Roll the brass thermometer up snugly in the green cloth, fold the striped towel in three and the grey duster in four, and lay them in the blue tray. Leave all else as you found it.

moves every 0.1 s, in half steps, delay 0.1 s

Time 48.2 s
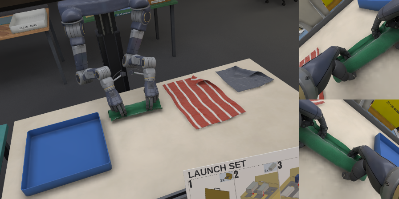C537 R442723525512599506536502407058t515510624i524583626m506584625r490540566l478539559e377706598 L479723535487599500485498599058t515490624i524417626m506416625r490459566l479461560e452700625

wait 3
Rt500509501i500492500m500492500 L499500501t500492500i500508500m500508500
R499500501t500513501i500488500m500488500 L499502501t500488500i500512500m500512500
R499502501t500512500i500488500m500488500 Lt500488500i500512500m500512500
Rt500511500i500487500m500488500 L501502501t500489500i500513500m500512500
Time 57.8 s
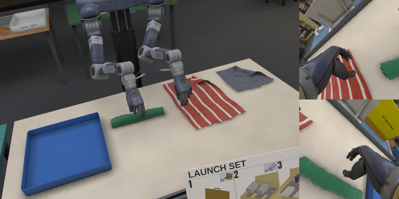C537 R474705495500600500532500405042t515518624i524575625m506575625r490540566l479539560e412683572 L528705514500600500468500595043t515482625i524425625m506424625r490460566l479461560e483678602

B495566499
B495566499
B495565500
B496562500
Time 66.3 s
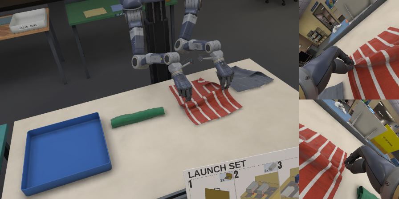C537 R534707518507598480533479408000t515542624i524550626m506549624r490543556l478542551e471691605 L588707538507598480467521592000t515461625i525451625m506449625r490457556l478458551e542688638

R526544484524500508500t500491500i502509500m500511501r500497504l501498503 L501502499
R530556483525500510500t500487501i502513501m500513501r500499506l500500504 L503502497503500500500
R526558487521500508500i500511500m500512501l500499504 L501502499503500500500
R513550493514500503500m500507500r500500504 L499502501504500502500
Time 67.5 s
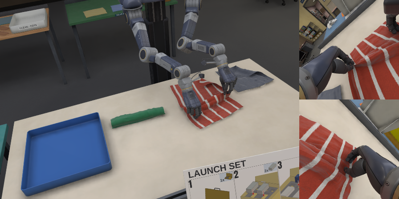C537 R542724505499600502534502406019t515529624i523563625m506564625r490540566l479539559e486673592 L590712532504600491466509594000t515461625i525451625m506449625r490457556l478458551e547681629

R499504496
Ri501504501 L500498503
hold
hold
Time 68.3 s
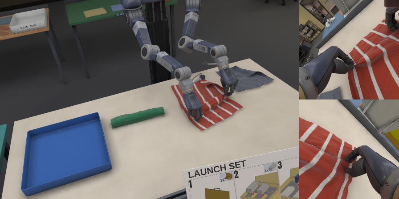C537 R543724502500600501534501406022t515529624i524566626m506566626r490540566l479539560e488669591 L590713531503600493466507594000t515461625i525451625m506449625r490457556l478458551e548680628

R489450532i500507499m500507499 L499500501501500501500
R487454548499500501500i500498500m501499500e463534513 L500502503
R484464547i500495500
R487474539i500496500 L500500503501500501500
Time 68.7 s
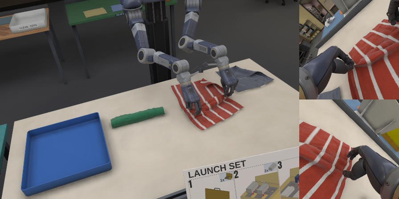C537 R541715508500600500534500406048t514517624i524580625m506579625r490540566l479539560e482676593 L590714531502600494466506594000t515461625i525451625m506449625r490457556l478458551e548680627

R492486521m500499500
hold
hold
hold
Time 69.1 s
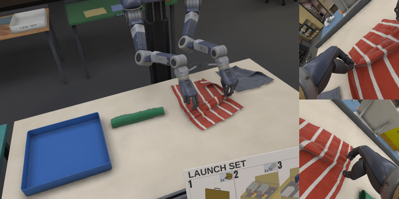C537 R539712513500600500534500406045t515517624i524576625m507577626r490540566l479539560e478679595 L590714531501600495466505594000t514461625i525451625m506449625r490457556l478458551e548679627

R498518507i500501500m500501500
R494540511503500500500
R494550508
R496548504
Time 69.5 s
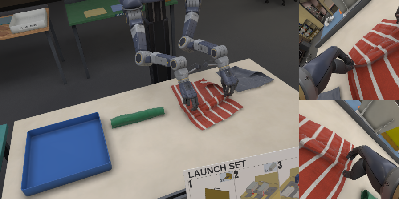C537 R538716514500600501534501406045t515517624i524577625m507577626r490540566l479539560e478681596 L590714531501600495466505594000t514461625i525451625m506449625r490457556l478458551e548679627

R498538504
R500524503
R500512503
hold
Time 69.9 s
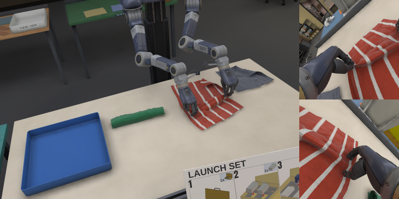C537 R538724514500600501534501406045t515517624i524577625m506577625r490540566l479539560e478683598 L590714531501600495466505594000t514461625i525451625m506449625r490457556l478458551e548679627

hold
Rt501499500
Rt501504500i500496500m500496500
Rt500505500i500495500
Rm500495500
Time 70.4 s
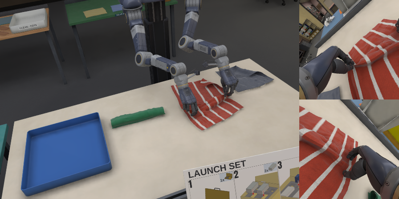C537 R538724514500600500534500406045t515517624i524577625m506576625r490540566l479539560e478683598 L590714531501600495466505594000t514461625i525451625m506449625r490457556l478458551e548679627

Rt500505500i500495500m500496500
Rt500505500i500496500m500496500
Ri500496500m500496500
Rt500505500i500496500m500496500
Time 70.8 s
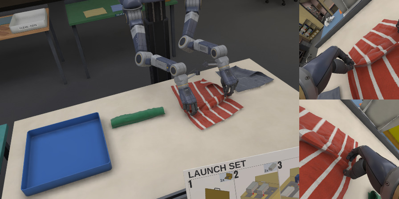C537 R538724514500600501534501406035t515521625i524571625m506571625r490540566l479539560e478683598 L590714531501600495466505594000t514461625i525451625m506449625r490457556l478458551e548679627

Rt501505499i500496500m500496500
Rt501506499i500496500m500496500
Rt500505500i500496500m500496500
Ri500496500m500496500
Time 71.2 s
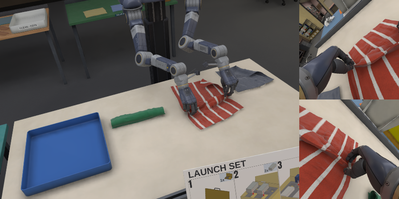C537 R538724514500600501534501406025t515526624i524566625m506566625r490540566l479539560e478683598 L590714531501600495466505594000t514461625i525451625m506449625r490457556l478458551e548679627

Rt500503500i500496500m500496500
Rt500504500i500496500m500496500
Rt500504500i500496500m500496500
Rt500504500i500496500m500496500
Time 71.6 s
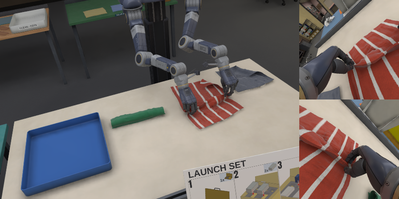C537 R538724514500600501534501406017t515529624i524561625m506561625r490540566l479539560e478683598 L590714531501600495466505594000t514461625i525451625m506449625r490457556l478458551e548679627

Rt500505500i500496500m500496500
Rt500505500i500496500m500496500
Rt500505500i500496500m500496500
Rt500505500i500496500m500495500
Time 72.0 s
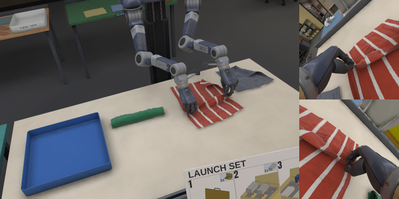C537 R538724514500600501534501406008t515533625i524557625m506557625r490540566l479539560e478683598 L590714531501600495466505594000t514461625i525451625m506449625r490457556l478458551e548679627

Rt500506500i500496500m500495500
Rt500506500i500496500m500495500
Rt500502499i500495500m500495500
Ri500495499m500494499
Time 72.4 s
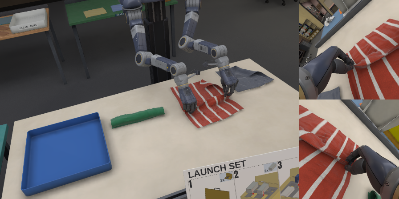C537 R538724514500600501534501406001t515536625i524553626m507553626r490540566l479539560e478683597 L590714531501600495466505594000t514461625i525451625m506449625r490457556l478458551e548679627

Rt500506499i499496499m500498499
Rt501513497m499497498r500500499l500500499
Rt502518495i498496498m499495497r500500497l500500497
Rt502521493i498494497m499492496l501500497
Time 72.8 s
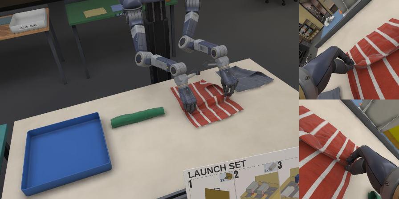C537 R538724514500600501534501406000t515535626i524550626m507551626r490540566l479539560e478683597 L590714531501600495466505594000t514461625i525451625m506449625r490457556l478458551e548679627

Rr500500497
Rr500500497l501501498
Rl501501498
Rr500500497l500500498
Rr500500497l500500498
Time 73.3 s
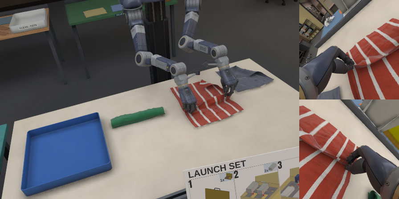C537 R538724514500600501534501406000t515537625i524551625m507552626r490540561l479540555e478683598 L590714531501600495466505594000t514461625i525451625m506449625r490457556l478458551e548679627

Rl500500498
Rr500501497l500501498
Rl500501498
hold
Rr499501499l500501499
Rl500501499
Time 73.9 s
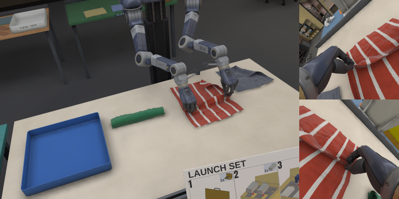C537 R538724514500600501534501406000t515537625i524551625m507552626r490542557l478541551e478683598 L590714531501600495466505594000t514461625i525451625m506449625r490457556l478458551e548679627

Rr499501499
Rr500501499
hold
hold
Rr500501500
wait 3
R496490504496500498500 L498492504496500498500
R494468508489500497500 L500482508492500497500
R493442510480500494500 L497472514487500495500
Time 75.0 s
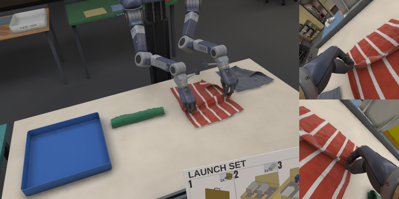C537 R538723514501600498534498406000t515537625i524551625m507552626r490543556l478542551e477684598 L590713531502600493466508594000t514461625i525451625m506449625r490457556l478458551e548680628

R491426511479500492500 L494466517486500494500
R493426510479500492500 L496466517486500494500
R494440505483500494500 L498474513487500495500
R498468504492500497500 L498486507492500497500
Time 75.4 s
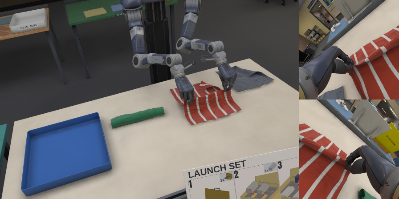C537 R536708515506598483534482408000t515537625i524551625m507552626r490543556l478542551e473688602 L589706534506598483466519592000t514461625i525451625m506449625r490457556l478458551e545684632

hold
R500498503
hold
hold
hold
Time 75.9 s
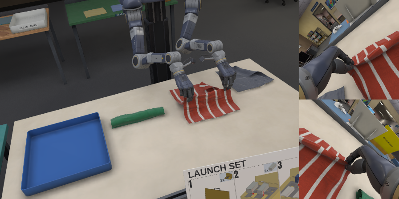C537 R536705516507598481533480408000t515537625i524551625m507552626r490543556l478542551e472689602 L589705534507598480467521592000t514461625i525451625m506449625r490457556l478458551e544685634

R498470507487500495500 L500470508489500497500
R498440513476500492500 L499440514479500492500e487510518
R496422520472502490500 L496420520472502490500e485512522
R495414521471502489500 L495414521469502490500
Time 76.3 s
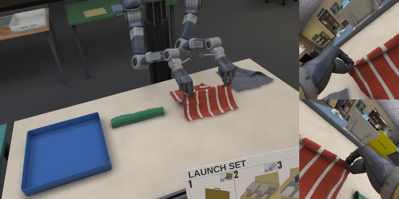C537 R536697517511595470532468411000t515537625i524551625m507552626r490543556l478542551e471691604 L589697535511595470468532589000t514461625i525451625m506449625r490457556l478458551e543687636

R494414520469502490500e485512514 L496414522468500489500
R493414522469502490500 L495414524471500489500
R493412525478500491500 L493412525479502492500
R492408527486500494500 L492410527486500497500
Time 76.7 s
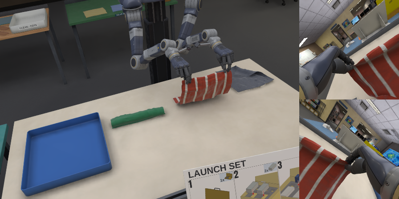C537 R535677521518584449528446420000t515537625i524551625m507552626r490543556l478542551e468694608 L588677539518585450472553580000t514461625i524451625m506449625r490457556l478458551e541690642

R490408528490500498500 L492408529490500498500e484478482
R490410531493500498500 L490410531492500497500e483472478
R490420531493500498500 L490420531494500497500e485474478
R492434527493500498500 L492436527494500497500e490478480
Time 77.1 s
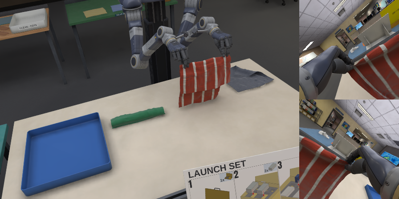C537 R533657526520580443526440424000t515537625i524551625m507552626r490543556l478542551e469690604 L586657545520580443474560576000t514461625i524451625m506449625r490457556l478458551e538686639

R495462515 L495462515
hold
R501498501
L501500501
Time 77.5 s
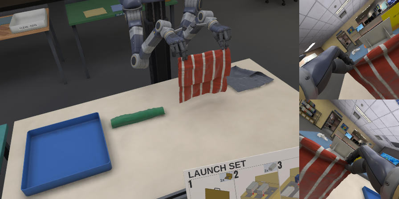C537 R532651529520579442526438426000t515537625i524551625m507552626r490543556l478542551e470687600 L585651547521579442474562574000t514461625i524451625m506449625r490457556l478458551e536683636

hold
hold
hold
hold
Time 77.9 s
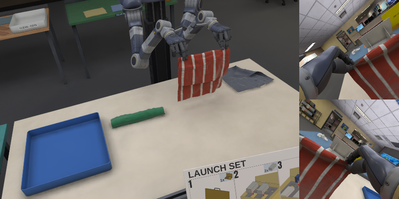C537 R532651529520579442526438426000t515537625i524551625m507552626r490543556l478542551e470687600 L585651547521579442474562574000t514461625i524451625m506449625r490457556l478458551e536683636

hold
hold
hold
hold
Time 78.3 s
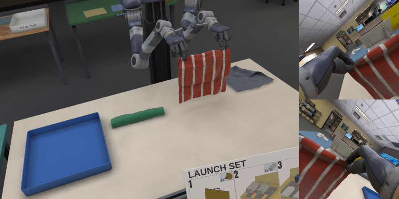C537 R532651529520579442526438426000t515537625i524551625m507552626r490543556l478542551e470687600 L585651547521579442474562574000t514461625i524451625m506449625r490457556l478458551e536683636

hold
hold
hold
hold
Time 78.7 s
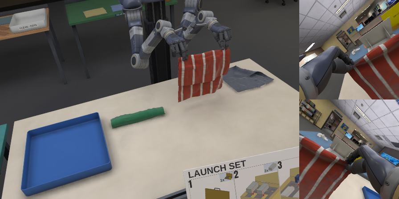C537 R532651529520579442526438426000t515537625i524551625m507552626r490543556l478542551e470687600 L585651547521579442474562574000t514461625i524451625m506449625r490457556l478458551e536683636

hold
hold
hold
hold
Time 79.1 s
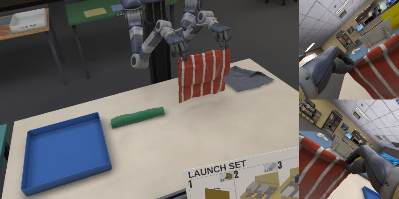C537 R532651529520579442526438426000t515537625i524551625m507552626r490543556l478542551e470687600 L585651547521579442474562574000t514461625i524451625m506449625r490457556l478458551e536683636

hold
hold
hold
R489510532504500502500 L492510532504500502500
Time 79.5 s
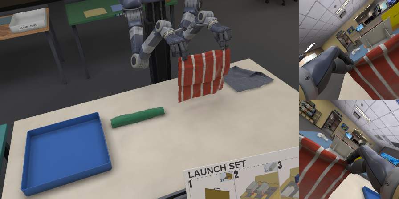C537 R532651529520579442526438426000t515537625i524551625m507552626r490543556l478542551e470687600 L585651547521579442474562574000t514461625i524451625m506449625r490457556l478458551e536683636

R479524563511500503500 L479524563510500505500
R472534582513500505500 L472534582513500505500
R469542588515500505500e486530538 L469542588515500505500
R472556582520500506500e483530543 L471556584520500506500
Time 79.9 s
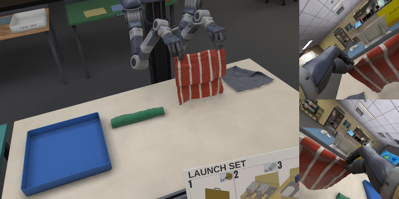C537 R527657542518583448527444421000t515537625i524551625m507552626r490543556l478542551e469692605 L581657561518583448472556579000t514461625i524451625m506449625r490457556l478458551e535688643

R474568575521500508500e487534550 L474568575521500508500
R476574571521500508500e489536559 L477574570521500508500
R477576570522500509500 L477576570522500507500
R476574568522500509500 L477576570522500507500
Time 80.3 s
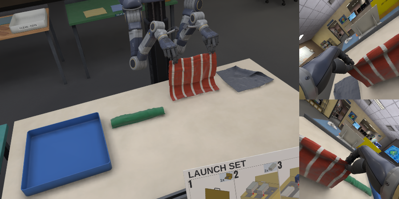C537 R521672559514591461530458414000t515537625i524551625m507552626r490543556l478542551e466700617 L575672578514591461470542586000t514461625i524451625m506449625r490457556l478458551e536697657

R480574561521500508500 L479576563524500508500
R490570531527500508500 L490570531526500511500e509508524
R503566492532500511500 L503564492532500511500
R516556453535500514500 L515556451536500513500
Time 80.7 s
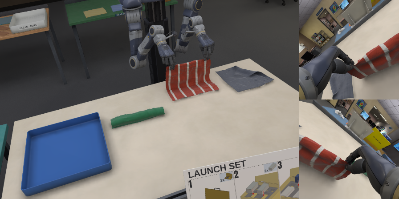C537 R518688569508597479532477408000t515537625i524551625m507552626r490543556l478542551e464705631 L571688588508597478468523592000t515461625i525451625m506449625r490457556l478458551e542703670

R524546429536500513500 L524546429536500513500
R527542423536500513500 L527542423535500511500
R527546426535500511500 L527546426535500511500
R527554429535500511500 L527556429533500513500
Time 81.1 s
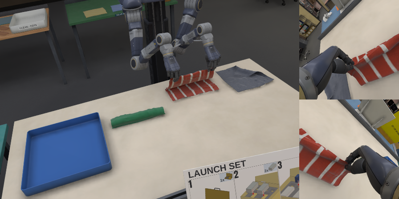C537 R522700555497600507533507406000t515537625i524551625m507552626r490543556l478542551e468698615 L576700574498600507467493594000t515461625i525451625m506449625r490457556l478458551e536693650

R527562429532500511500 L528564430532500511500
R525564433529500511500 L524564434531500510500
R522560439528500510500 L522560439528500510500
R519552447524500508500 L519554447524500508500
